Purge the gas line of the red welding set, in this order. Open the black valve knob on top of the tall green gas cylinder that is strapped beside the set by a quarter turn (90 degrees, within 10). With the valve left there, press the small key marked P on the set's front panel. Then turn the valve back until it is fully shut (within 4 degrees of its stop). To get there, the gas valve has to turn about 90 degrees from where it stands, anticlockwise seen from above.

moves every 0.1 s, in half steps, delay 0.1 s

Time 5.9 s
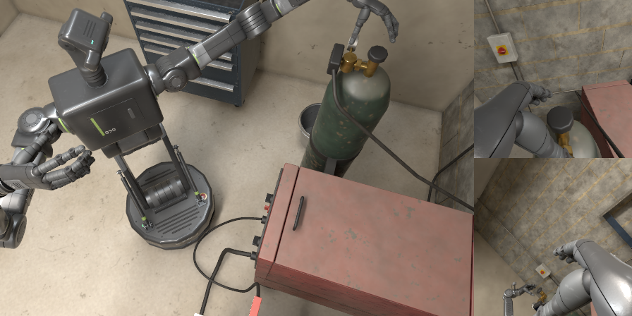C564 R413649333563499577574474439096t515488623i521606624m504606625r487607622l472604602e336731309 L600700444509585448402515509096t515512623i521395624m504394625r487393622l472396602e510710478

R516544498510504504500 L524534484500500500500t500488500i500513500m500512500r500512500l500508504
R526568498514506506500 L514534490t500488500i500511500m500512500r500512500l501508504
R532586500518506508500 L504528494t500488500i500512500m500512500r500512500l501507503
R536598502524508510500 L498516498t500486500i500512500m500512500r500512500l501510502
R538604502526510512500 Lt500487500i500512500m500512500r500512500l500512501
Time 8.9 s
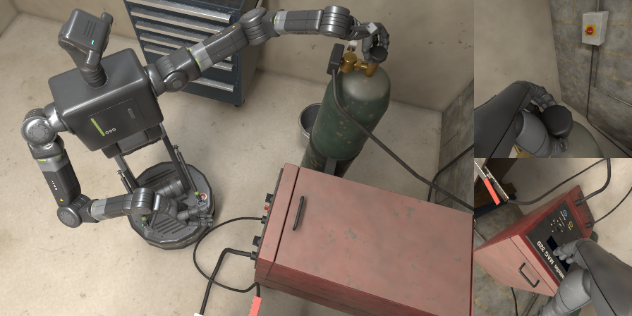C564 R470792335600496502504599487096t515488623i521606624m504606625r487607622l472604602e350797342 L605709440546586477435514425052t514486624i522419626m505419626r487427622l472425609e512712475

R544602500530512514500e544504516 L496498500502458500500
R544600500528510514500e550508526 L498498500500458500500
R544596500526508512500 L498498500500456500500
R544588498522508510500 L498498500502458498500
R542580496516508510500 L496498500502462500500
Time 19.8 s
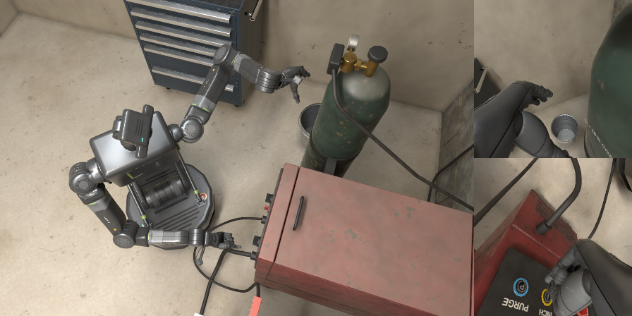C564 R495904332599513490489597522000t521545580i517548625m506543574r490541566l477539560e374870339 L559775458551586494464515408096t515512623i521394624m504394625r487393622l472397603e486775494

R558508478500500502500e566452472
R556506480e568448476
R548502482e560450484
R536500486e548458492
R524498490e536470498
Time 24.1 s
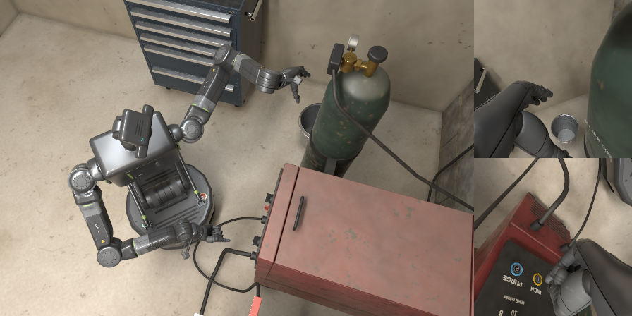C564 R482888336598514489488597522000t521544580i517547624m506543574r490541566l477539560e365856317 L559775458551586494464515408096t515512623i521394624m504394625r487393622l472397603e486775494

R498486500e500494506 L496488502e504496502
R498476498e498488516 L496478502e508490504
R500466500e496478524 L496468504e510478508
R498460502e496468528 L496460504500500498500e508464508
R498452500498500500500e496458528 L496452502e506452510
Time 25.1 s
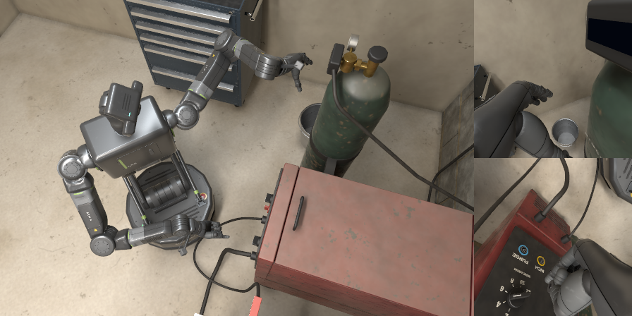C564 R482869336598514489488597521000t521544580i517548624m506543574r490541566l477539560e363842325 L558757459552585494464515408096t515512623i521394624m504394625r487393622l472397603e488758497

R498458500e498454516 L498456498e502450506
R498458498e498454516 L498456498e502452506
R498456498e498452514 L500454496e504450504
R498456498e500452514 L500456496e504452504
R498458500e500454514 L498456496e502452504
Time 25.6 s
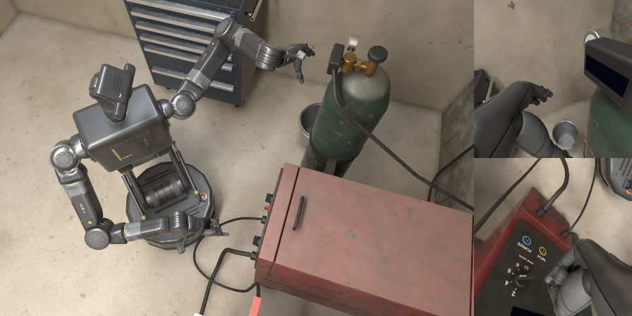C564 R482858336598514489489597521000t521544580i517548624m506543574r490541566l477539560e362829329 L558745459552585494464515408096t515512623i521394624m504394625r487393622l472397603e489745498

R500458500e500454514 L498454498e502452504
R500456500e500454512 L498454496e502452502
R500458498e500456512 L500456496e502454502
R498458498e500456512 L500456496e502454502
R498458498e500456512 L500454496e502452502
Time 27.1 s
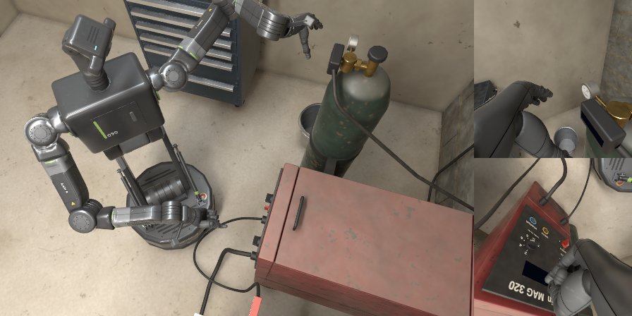C564 R482826336598514489488597522000t521544580i517548624m506543574r490541566l477539560e361795337 L559712458552585494465515408096t515512623i521394624m504394625r487393622l472397603e490708500

R500484498e502484508 L498482496e500478500
Re502496506
hold
R498496500
hold
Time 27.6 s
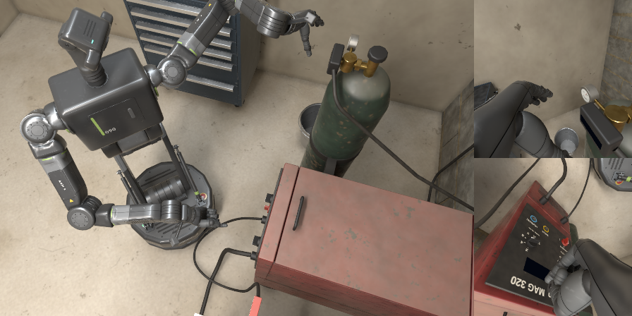C564 R482823336598514489488597522000t521544580i517548624m506543574r490541566l477539560e361791339 L559710458552585494464515408096t515512623i521394624m504394625r487393622l472397603e490703500

hold
L502496496
L518490488e506484486
L540484480e510466472
L562476468500496500500e514442452
L576470460500492500500e516426432
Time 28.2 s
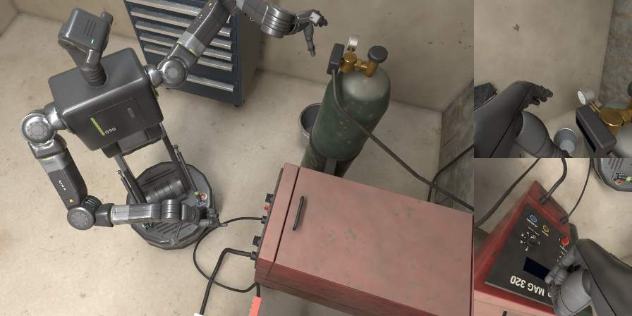C564 R482823336598514489488597522000t521544580i517548624m506543574r490541566l477539560e361792339 L563708456552585494465515408096t515512623i521394624m504394625r487393622l472397603e491700497

L578466454500482500500e530430410
L574466454500474498500e540446394
L570470458500468498500e536450382
L566474462498468498500e528456372
L560478466500472498500e528474374
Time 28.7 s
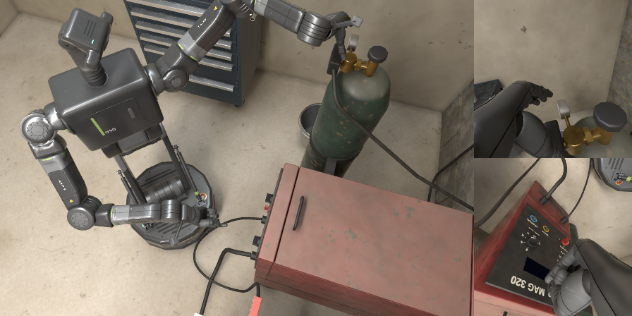C564 R482823336598514489488597522000t521544580i517548624m506543574r490541566l477539560e361791339 L583702447551586504481515403096t515512623i521394624m504394625r487393622l472397603e498684473

L556486472500476498500
L548492480500484498500
L540498488500492498500
L522500496
L506498500
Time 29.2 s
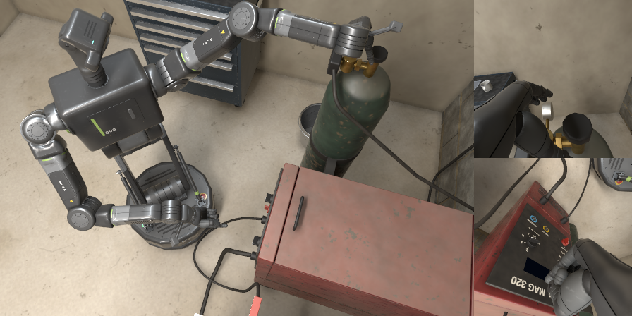C564 R482823336598514489488597522000t521544580i517548624m506543574r490541566l477539560e361791339 L597699440550586513500515401096t515512623i521394624m504394625r487393622l472397603e505682445

hold
hold
hold
hold
hold
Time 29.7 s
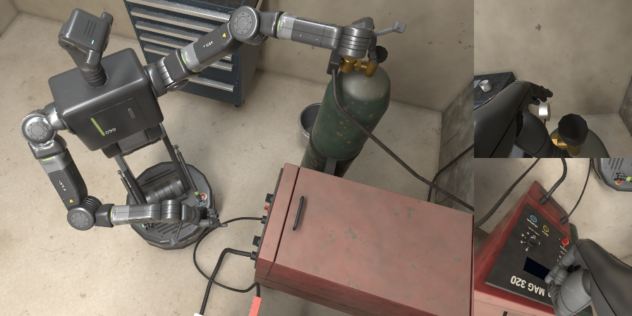C564 R482823336598514489488597522000t521544580i517548624m506543574r490541566l477539560e361791339 L598699440550586513500515401096t515512623i521394624m504394625r487393622l472397603e506683444

L496498502
L496498504
hold
hold
hold
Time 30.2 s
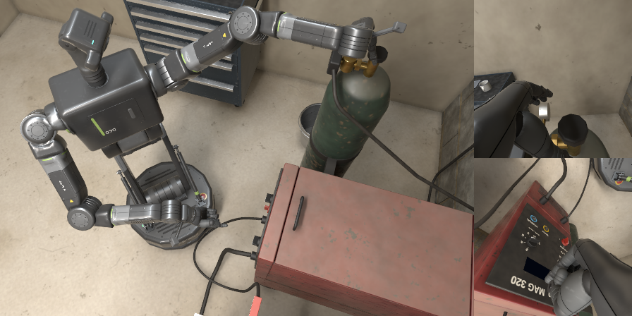C564 R482823336598514489488597522000t521544580i517548624m506543574r490541566l477539560e361791339 L599699440550586513500515401096t515512623i521394624m504394625r487393622l472397603e506683444

L512508500t500491502i500504501m500504500r500504500l500503502
L528520500t500485501i500509501m500510500r500510500l500508504
L532530500t500484501i500512501m500512500r500511499l500510505
L524534500500498498500t500488500i500513500m500512500r500510499l500510504
L512532500t500488500i500512500m500512500r500511500l500511502
L502526502t500487500i500512500m500512500r500513500l500511501
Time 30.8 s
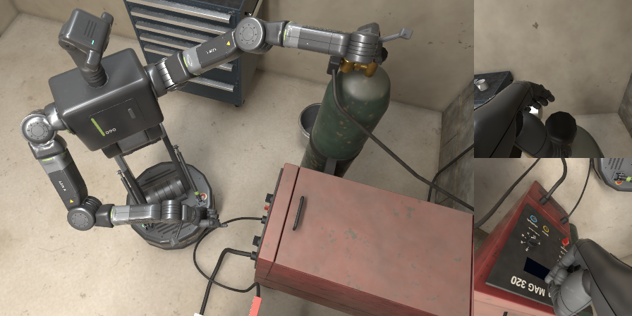C564 R482823336598514489488597522000t521544580i517548624m506543574r490541566l477539560e361791339 L605705440550585513500515401075t515496624i521407625m504406625r487405621l472407608e510688439

L496512502t500487500i500512500m500512500r500513500l500513500
L494502502t500501500i500512500m500512500r500512500l500512500
Li500504500m500512500r500512500l500506500
L496500502t499494500m500500499r500504500l500498500
Lt500475497i499508499m500501499
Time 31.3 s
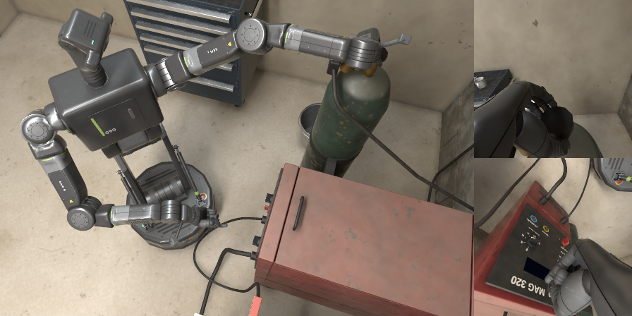C564 R482823336598514489488597522000t521544580i517548624m506543574r490541566l477539560e361791339 L606709440551585513501515401055t516490624i522420626m504421626r487424622l472426609e510689440

L496500498t501461491i499514497m500503498
Lt502460489i499518497m500508498
Li499522496m500512498l500501500
Li499524496m500514498r500502500l500503500
L496498506500502500500t501465490
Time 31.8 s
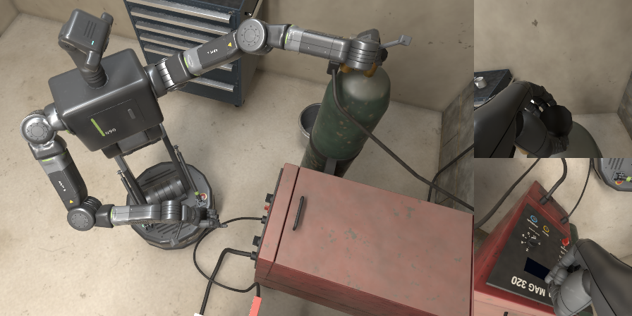C564 R482823336598514489488597522000t521544580i517548624m506543574r490541566l477539560e361791339 L606709439551585513500515401051t517484624i521418625m504418625r487424622l472422609e510689440

L496498506500508500500
L496498508500518500500
L496498508500526500500
L496498508500534500500t499462489m501511498
L498498508500538500500
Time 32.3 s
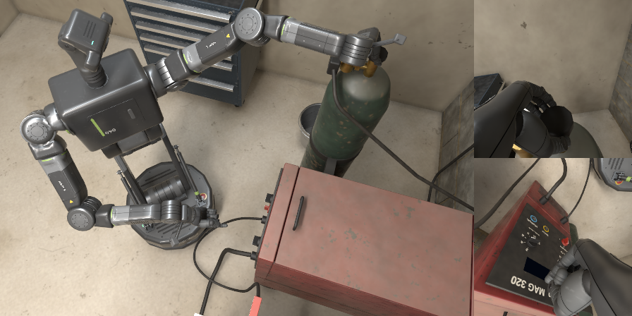C564 R482823336598514489488597522000t521544580i517548624m506543574r490541566l477539560e361791339 L606709440552585506487515402051t519486625i520419625m503421625r487426622l472424609e509687448

L498498508498542500500
L498498508498542500500t496462489
L498498508500542500500e488518570
L500498508500542500500e488522564
L500498508500542500500
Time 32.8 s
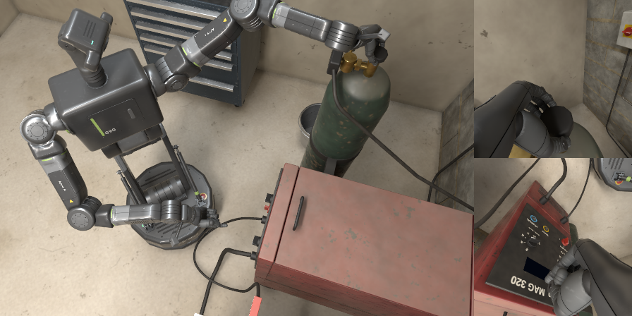C564 R482823336598514489488597522000t521544580i517548624m506543574r490541566l477539560e361791339 L605709440551585488455515412051t519486625i520420625m503421625r487426622l472424609e506689466

L500500508500542500500
L500500506500542500500t495462489i501522496m502510498
L500500506500542500500
L502500506500542500500
L502498506500542500500t494462489
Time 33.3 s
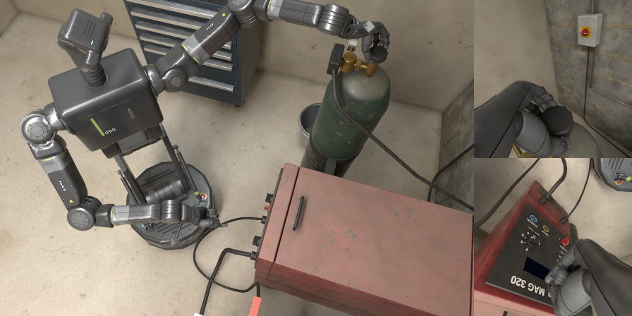C564 R482823336598514489488597522000t521544580i517548624m506543574r490541566l477539560e361791339 L605709440544585471427515433051t519486625i521420625m504420625r487426622l472424609e504697479

L502498506500542500500
L502500504500542500500
L502500504500542500500
L502500504502542500500
L502500504502542500500t494462489
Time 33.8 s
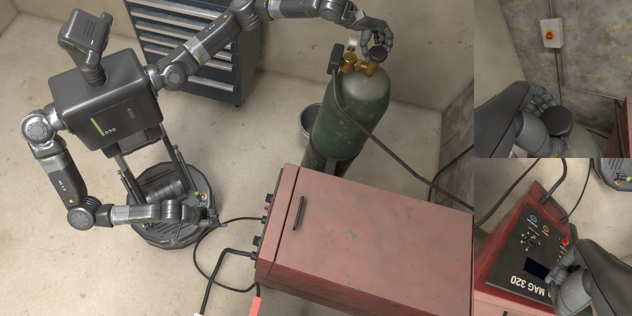C564 R482823336598514489488597522000t521544580i517548624m506543574r490541566l477539560e361791339 L606709441531585457409515462051t518486625i522420625m504420625r487426622l472424609e505707485

L502500502500542498500
L502500502500544498500
L502500502500542498500
L502500500502538500500
L500500500502532498500t493462488
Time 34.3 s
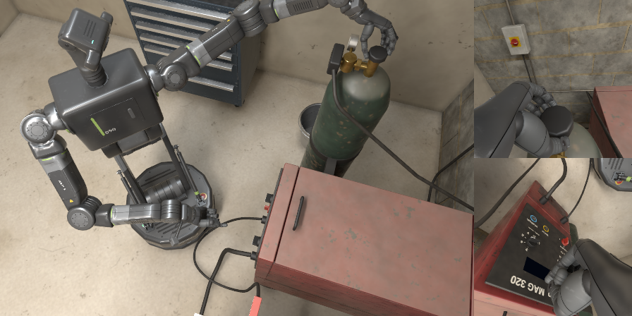C564 R482823336598514489488597522000t521544580i517548624m506543574r490541566l477539560e361792339 L606709441515585449401515495051t518486625i522420625m504420625r487426622l472424609e508711483

L500500500502528498500
L500500500500524500500
L500500498500520498500
hold
hold
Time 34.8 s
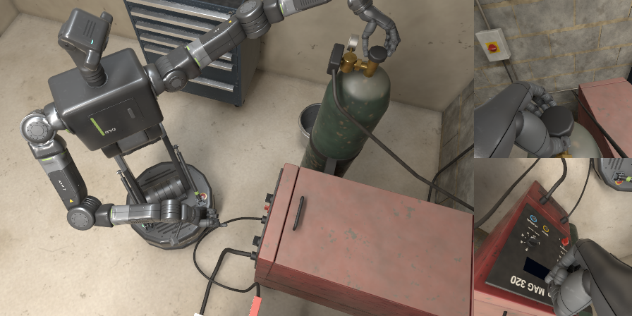C564 R482823336598514489488597522000t521544580i517548624m506543574r490541566l477539560e361792339 L606709441506585447402515513051t519486625i521420625m504421625r487426622l472424609e510706476

hold
L496498496t495480497i500511499m501505500
L496496496t500499500i500500501m500500501
L496494496t500501500i500499500m500499500r500499500l500499500
L494490496t500501500i500498500m500498500r500498500l500498500
L488478496t500500499i500497499m500497499r500497500l500497500
L480464494t500501500i500497500m500497500r500496500l500496500
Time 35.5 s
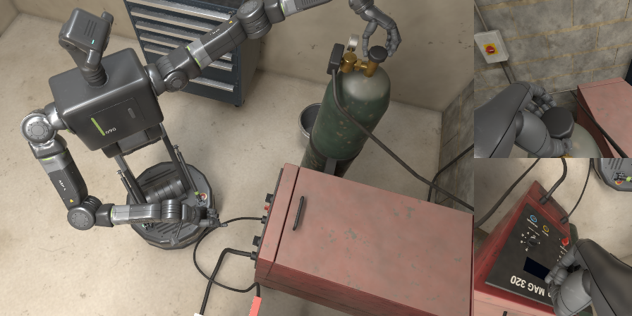C564 R482823336598514489488597522000t521544580i517548624m506543574r490541566l477539560e361792339 L607708441505585447402515515056t519490625i521419626m504420625r487425622l472424609e510705475

L462456488t498508499i500492500m500492500r500489500l500488500
L444456482500500500500t497511499i500487500m500487500r500484500l501487499
L432464478500494500500t497514500i500484500m500483500r500481500l501486497
L430472476500488500500t498514500i500485499m500482500r500485500l500488495
L428476474500484500500t499512499r500488500l499487494
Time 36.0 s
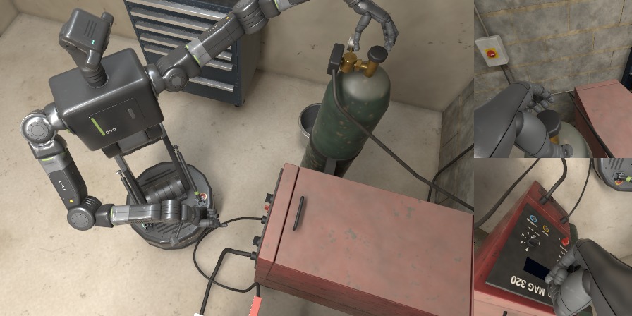C564 R482823336598514489488597522000t521544580i517548624m506543574r490541566l477539560e361792339 L597699438506585448402516514080t517500624i521404626m504406625r487408622l473408608e507706481

L416478470500480502500t499507499i500495499r500492500l499492496
L406480464500476502500r500493500l499494497
L402482464500474500500l500498499
L410484468500476500500
L420488470500480502500
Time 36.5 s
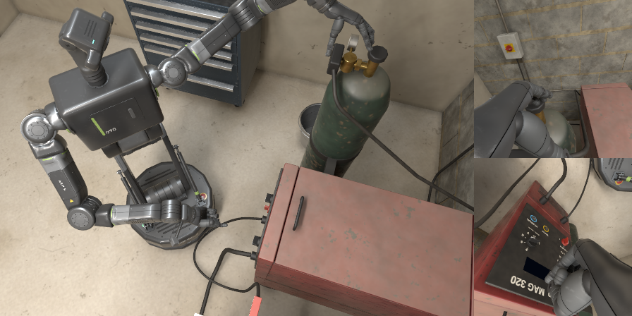C564 R482823336598514489488597522000t521544580i517548624m506543574r490541566l477539560e361792339 L576694430516585449401516495096t515512623i521395625m504394625r487393622l472396602e502713491

L430492472500484502500
L442494478500490502500
L456496482500494500500
L474496488
hold
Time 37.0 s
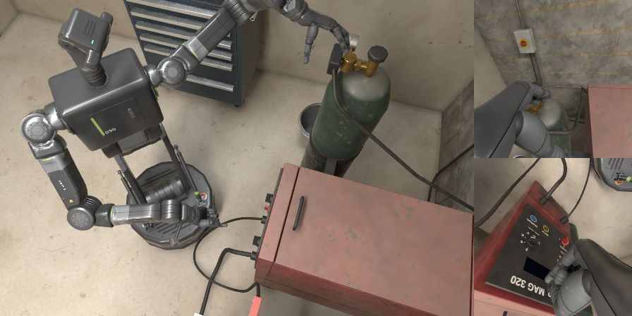C564 R482823336598514489488597522000t521544580i517548624m506543574r490541566l477539560e361792339 L560692424523585452403516481096t515512623i521395625m504394625r487393622l472396602e498709495

L498498498500500502500
hold
hold
hold
Ri500502500
Rt499500510i499512503m500500506r500499502
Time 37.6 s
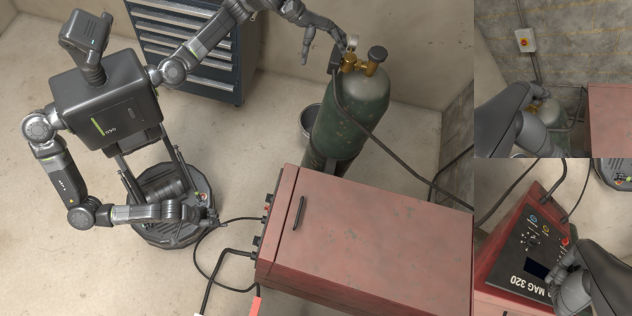C564 R482823336598514489488597522000t521544580i517548624m506543574r490541566l477539560e361792339 L559693424523585452403515481096t515512623i521395625m504394625r487393622l472396602e498709495

Rt497487533i500528505m499508527r500499518l501497508
Rt495461543i502547502m498534546r498515544l500503531
Rt495449532i503544497m498556543r498547553l497532547
Rt497457513i503527497m499550524r498560537l493565534
Rt499475499i503515496r500548513l496558513
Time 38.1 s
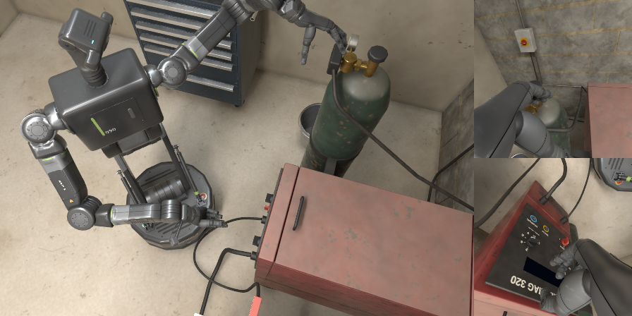C564 R482823336598514489488597522053t516513624i518591628m505571620r488553609l477542591e361792339 L559692424523585452403515481096t515512623i521395625m504394625r487393622l472396602e498709495

Rt500489498m500515500l496536495
Rr500513498l499512495
Rl500506497
hold
Rl500501499
